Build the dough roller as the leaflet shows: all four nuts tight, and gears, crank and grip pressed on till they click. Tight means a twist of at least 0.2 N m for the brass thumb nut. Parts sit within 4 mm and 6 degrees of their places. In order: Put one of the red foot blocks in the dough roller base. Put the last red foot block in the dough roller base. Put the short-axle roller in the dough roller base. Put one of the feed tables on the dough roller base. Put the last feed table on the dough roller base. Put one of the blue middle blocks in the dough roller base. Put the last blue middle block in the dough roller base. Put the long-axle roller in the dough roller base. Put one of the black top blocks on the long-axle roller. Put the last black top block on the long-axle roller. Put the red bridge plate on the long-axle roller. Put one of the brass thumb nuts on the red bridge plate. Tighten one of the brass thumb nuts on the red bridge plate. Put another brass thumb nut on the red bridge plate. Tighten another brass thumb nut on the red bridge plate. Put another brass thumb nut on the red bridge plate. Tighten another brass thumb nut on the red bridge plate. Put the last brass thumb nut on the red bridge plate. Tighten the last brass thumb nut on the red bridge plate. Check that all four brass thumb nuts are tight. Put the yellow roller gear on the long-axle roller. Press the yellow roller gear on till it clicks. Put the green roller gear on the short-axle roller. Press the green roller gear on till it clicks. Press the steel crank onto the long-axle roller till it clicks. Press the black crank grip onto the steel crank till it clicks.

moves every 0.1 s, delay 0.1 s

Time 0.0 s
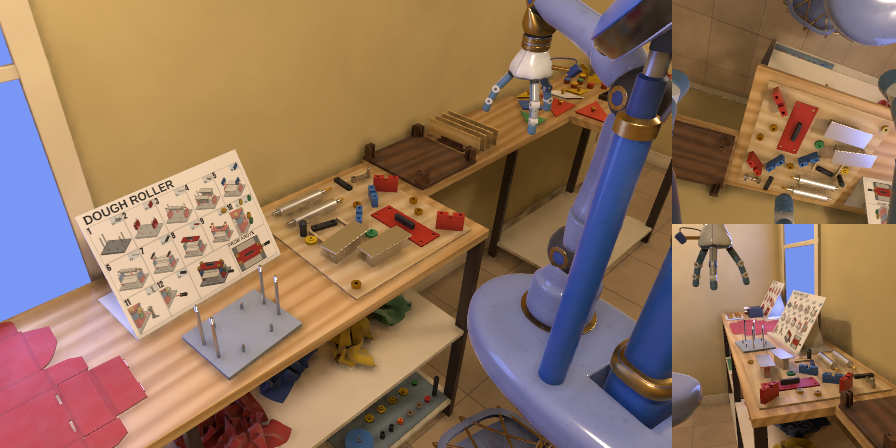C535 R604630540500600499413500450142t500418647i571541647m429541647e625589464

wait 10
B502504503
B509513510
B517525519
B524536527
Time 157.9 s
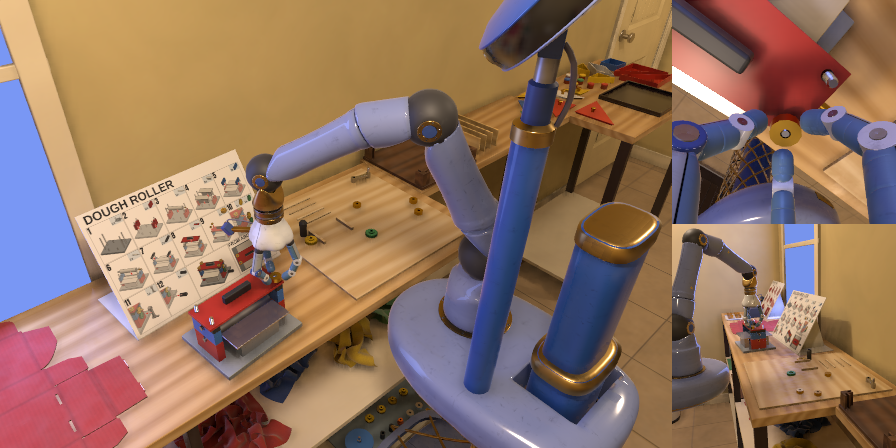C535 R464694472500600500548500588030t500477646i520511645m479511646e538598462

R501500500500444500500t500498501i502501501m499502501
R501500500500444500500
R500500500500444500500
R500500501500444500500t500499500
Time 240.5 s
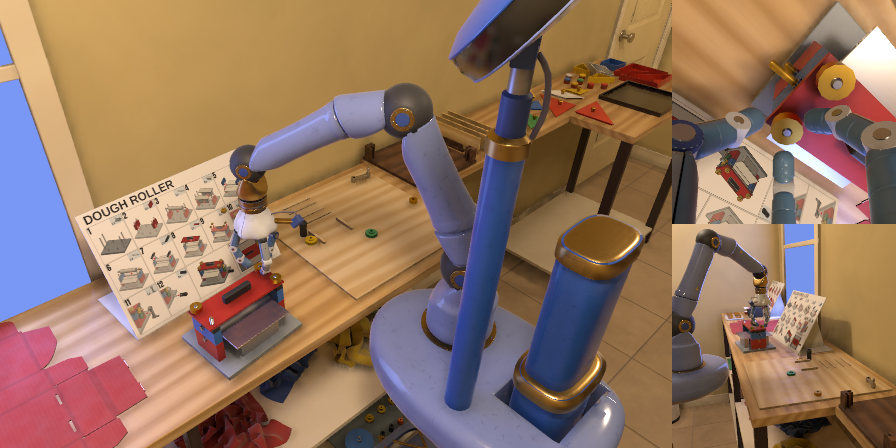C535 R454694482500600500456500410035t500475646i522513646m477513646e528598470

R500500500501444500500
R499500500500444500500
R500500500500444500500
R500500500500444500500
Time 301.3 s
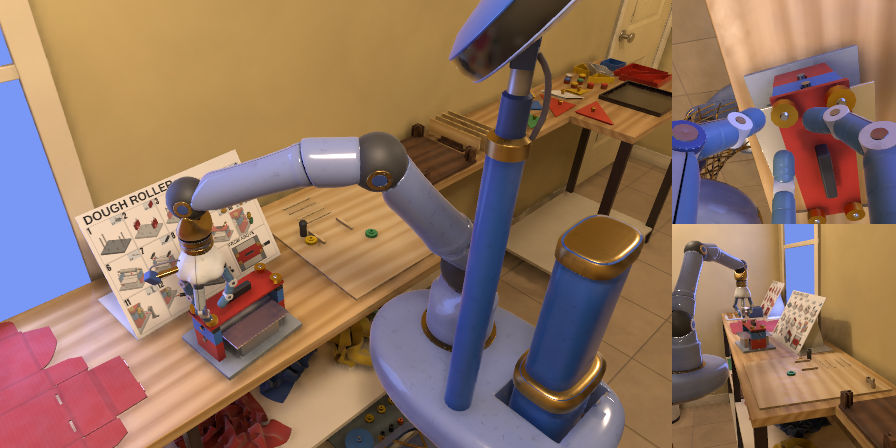C535 R435688441500600500493500600034t500475647i522512647m478513647e514607441

R487504514500469500500
R487505515500467500500
R487504514500469500500
R490503511500476501500
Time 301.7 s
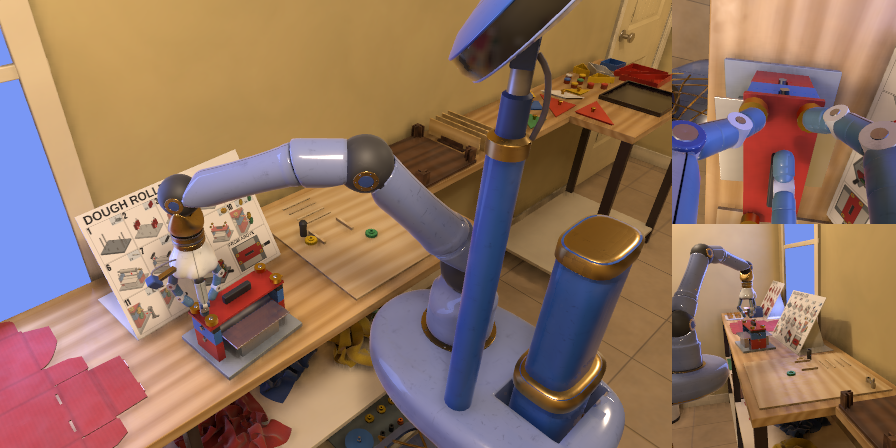C535 R430689446500600500454500589034t500475647i522512647m478513647e509610445

R494502507500484501500
R497501503500492500500
hold
R500500500
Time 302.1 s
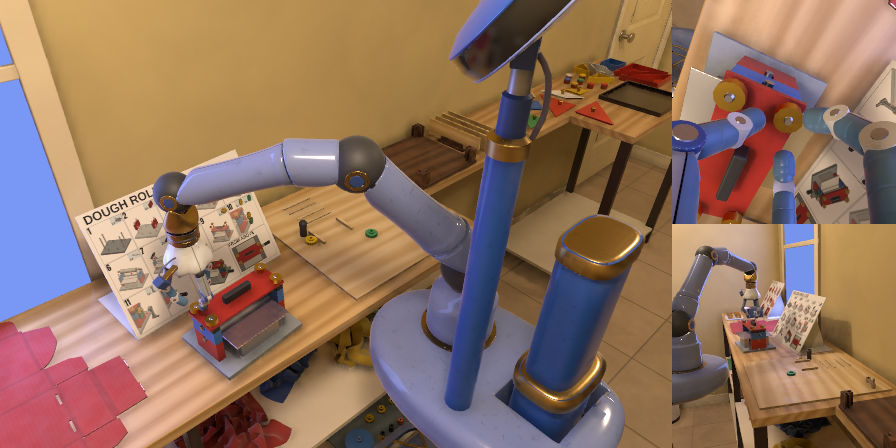C535 R427690450500600500432500574034t500475647i522512647m478513647e506612448

hold
hold
hold
R499504500
R498508499e497503495
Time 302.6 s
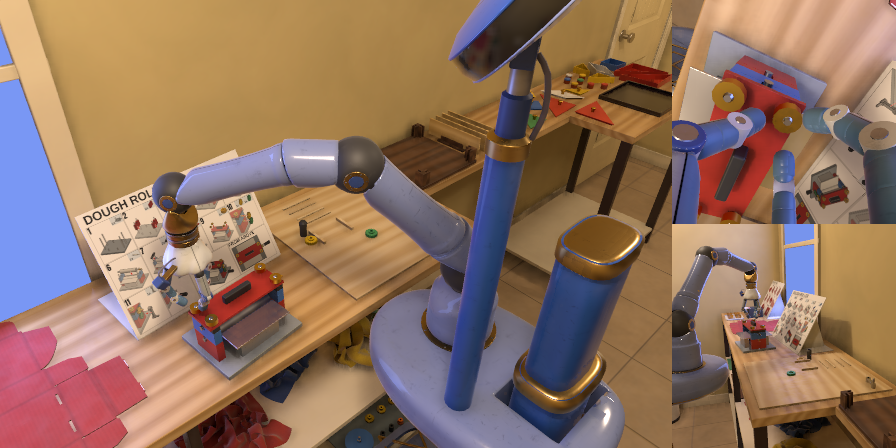C535 R427691450500600500432500574034t500475647i522512647m478513647e506612448

R498511499
R500511500
R500509501
R500505500t500503500i498499500m503499500
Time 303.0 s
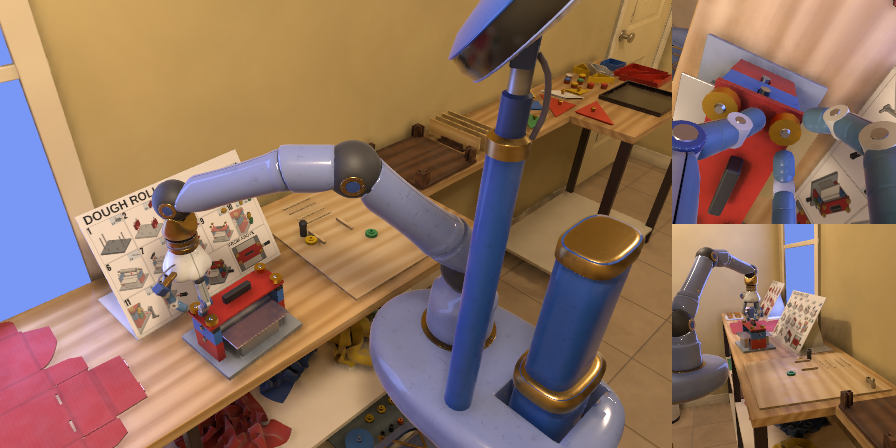C535 R426695449500600500432500574034t500475647i522512647m478513647e505613446

R500503500t500509500i493496500m508496500
R501501500t500502499i498499499m503499499
R500501500t500509496i488493495m512493495
Rt500515492i481489489m519489489
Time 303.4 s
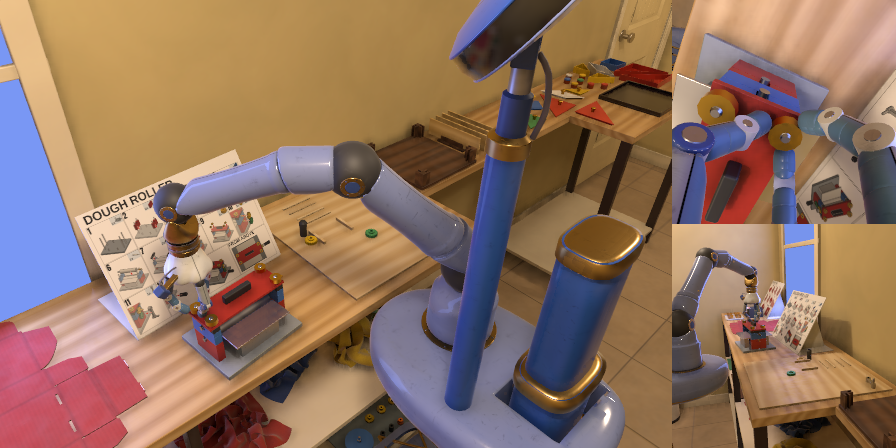C535 R426696449500600500432500574024t500481647i518510647m483510647e505613446

Rt500513494i483490491m515491491
R500499500500502501500t500512495i485491492m514492492
R500499500500516500500i484491492
R500499500500532500500t500512495m515492492
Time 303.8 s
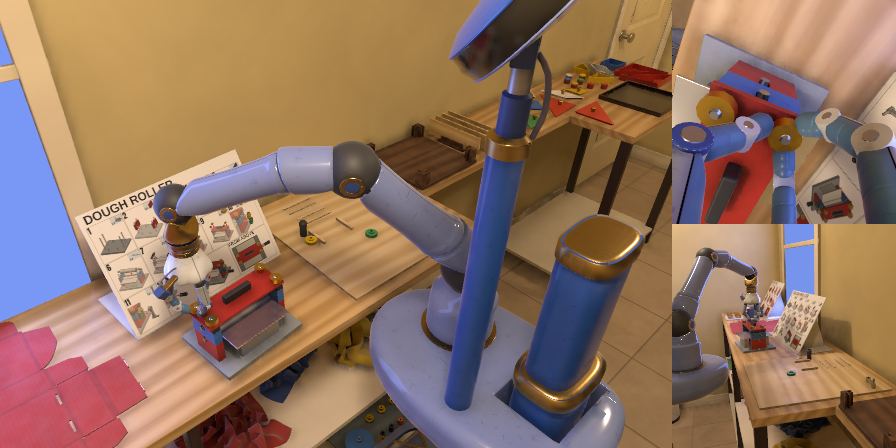C535 R426696449500600500433500574019t500482645i516509645m485509645e505613446

R500500500500540500500i482492491m515490492
R500500500500541500500
R500499500500540500500t500510495i482498492m511486492
R500499500500538500500t500512494i478500491m511482491
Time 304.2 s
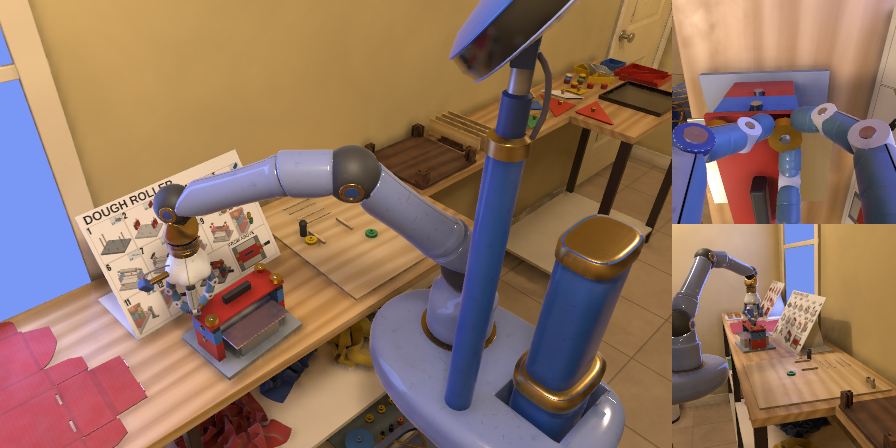C535 R426696449500600500480500598019t500483645i518503645m489513645e505614443

R500499501500525500500t500514493i476501489m512479489
Rt500516492i473500487m514477487
Ri473501487m513476487
Ri473501487
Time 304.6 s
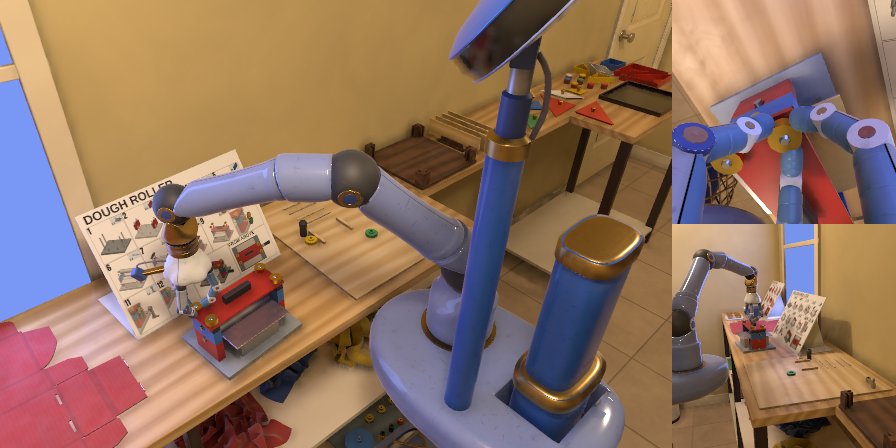C535 R426696449500600500516500599019t500483645i518503645m489514645e504615441

R501500500500502501500i473501487m513476487
R501500500500512501500
R500499500500522500500
R500500499500518500500m512475486
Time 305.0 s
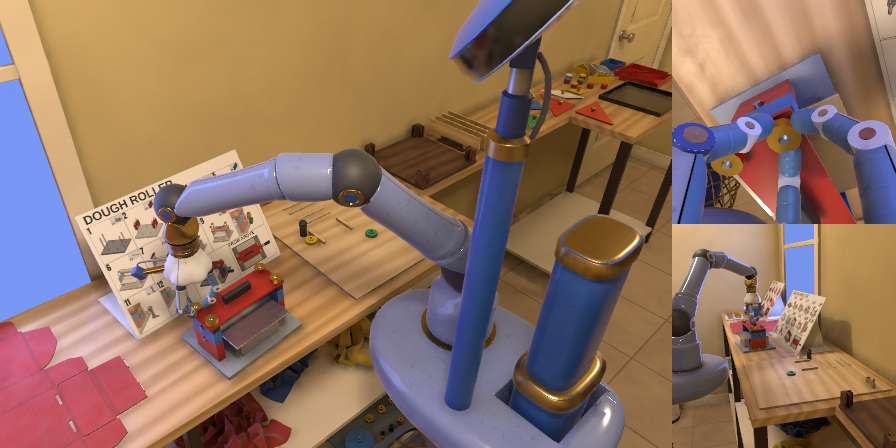C535 R426696449499600500522500598018t500483646i515508645m488512645e505615441

R500500499500508500500i479492488
hold
Rm510474487
Rt501515493i483493491m510479490
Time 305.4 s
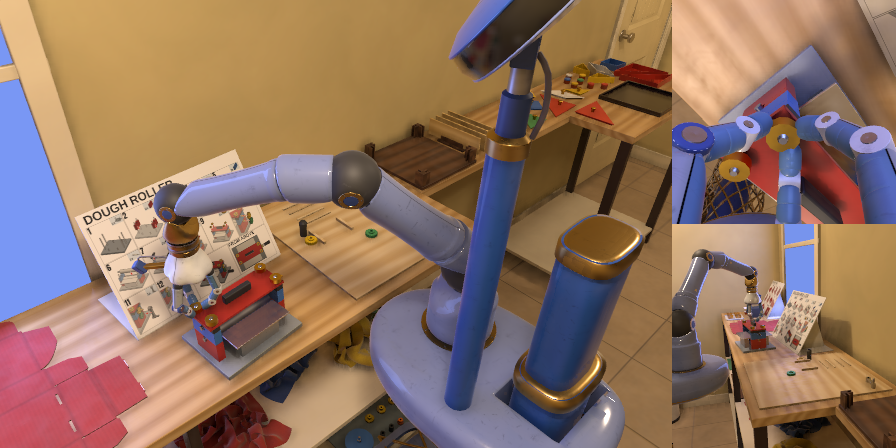C535 R426696450500600500537500593019t500481646i514510645m489513645e505615440

Rt500506498i493498497m505494497
Rt500499500i500501500m499500500
Rt500499500i500501500m499500500
Rt500498500i501501500m498499500
Rt500498500i501501500m497499500
Rt500497500i502502500m496500500
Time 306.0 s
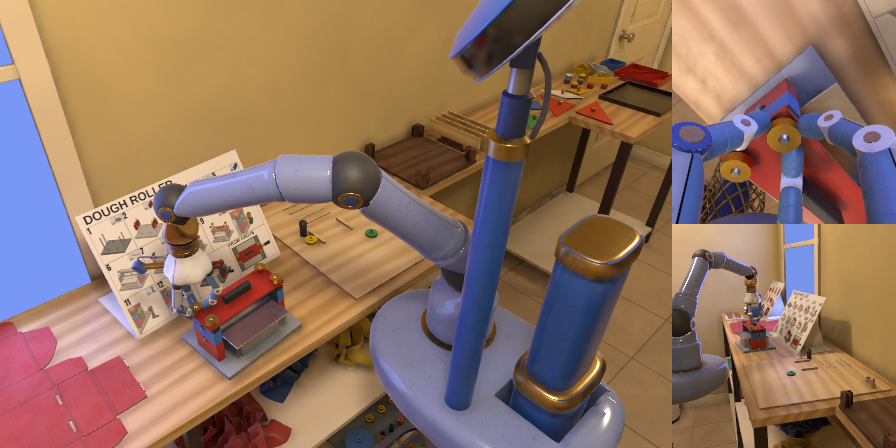C535 R426696449500600500537500593024t500479646i516512646m487515645e505615440

hold
Rm497500500
hold
Rm500500499
R500498501m501500500
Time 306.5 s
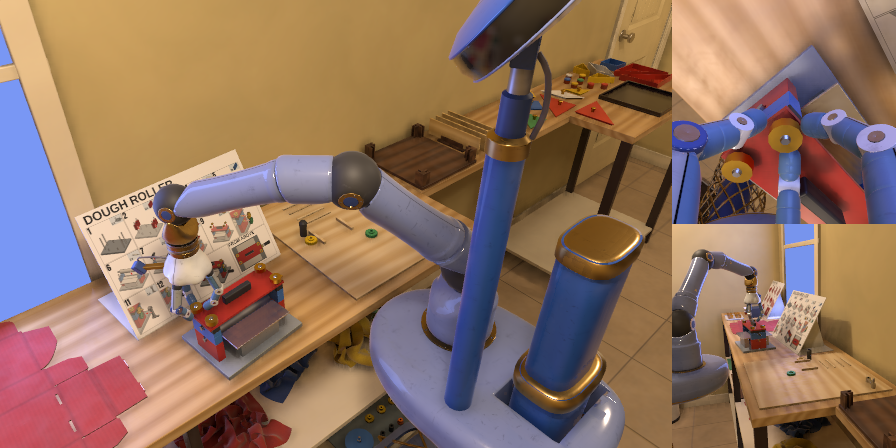C535 R426696449500600500537500593029t500477646i517513646m484515645e505615440

R500495501i501500500m499499501
R500491500t500499500i503499500m497499501
R500488500m496498501
R501487500t500499500i503500501m496499501
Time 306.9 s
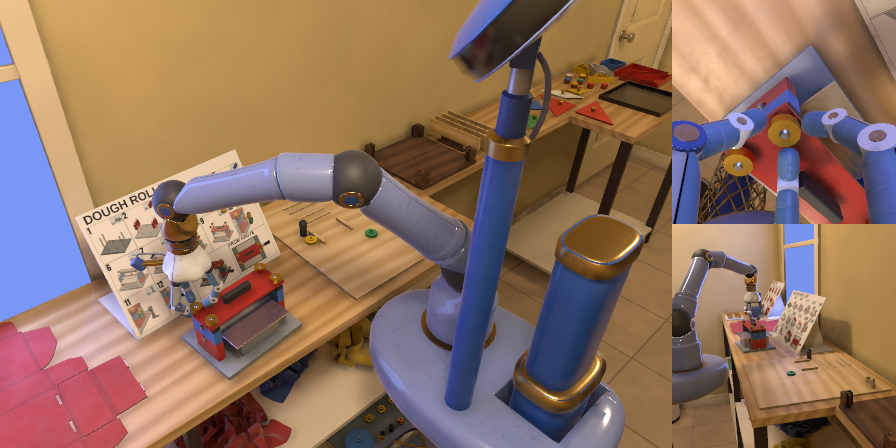C535 R426694449500600500537500593030t500476646i519513646m482514646e505615440

R500488500t500499500i502500501m497499501
R500492500
hold
hold
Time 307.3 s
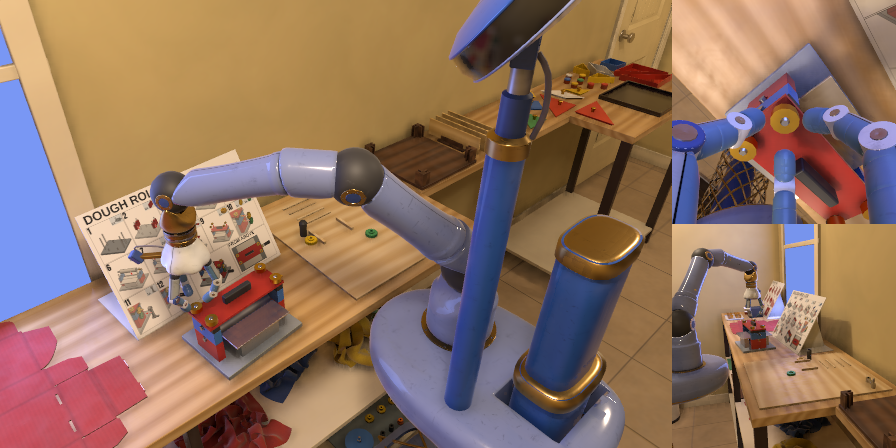C535 R426690449500600500537500593033t500475646i521513647m479513647e506614441

hold
R510500506500494500500
R521500512500486500500
R534500519500478500500
R543500524500472500500
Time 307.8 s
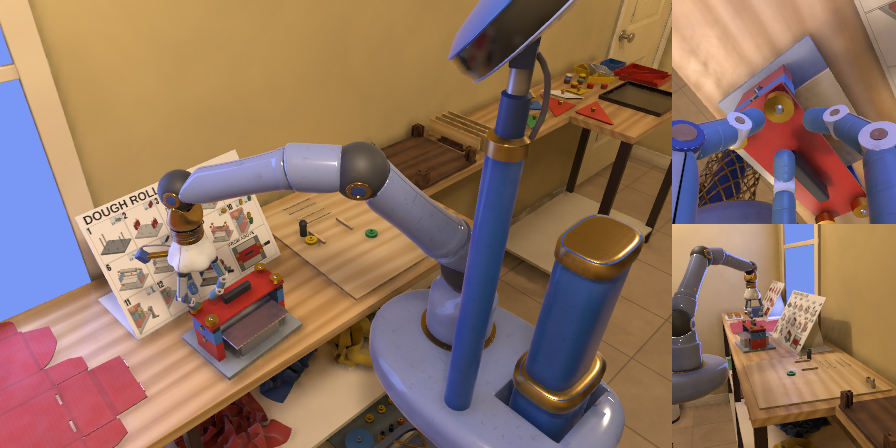C535 R430690452500600500528500596033t500475646i521512647m479513647e509610442

R549500528500468499500
R551500530501466499500
R549500529501467499500
R545499526500471499500
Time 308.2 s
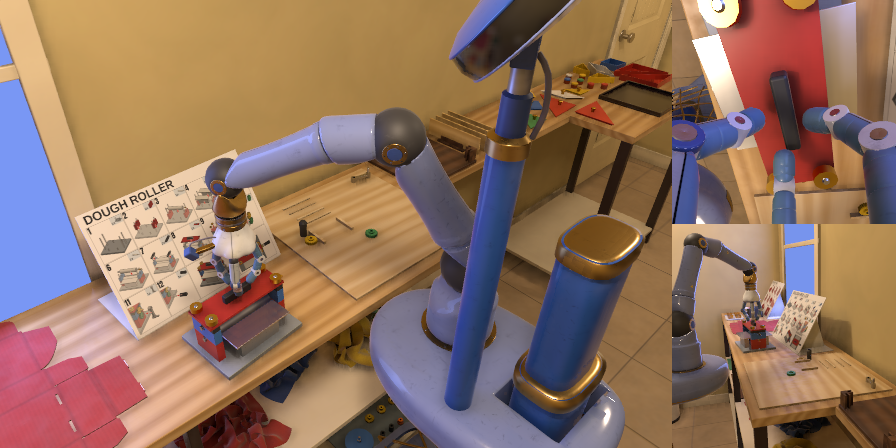C535 R449690464499600500483500599034t500475646i521512647m479513647e525599450

R534500519500478499500
R522500513501485499500
R511500507501492499500
hold
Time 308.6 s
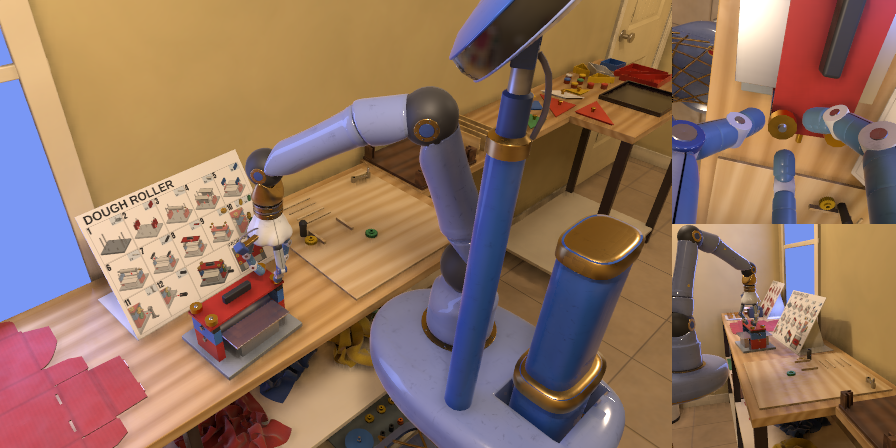C535 R464690472499600500451500587034t500475646i521512647m479513647e537593455

hold
hold
hold
R499504499
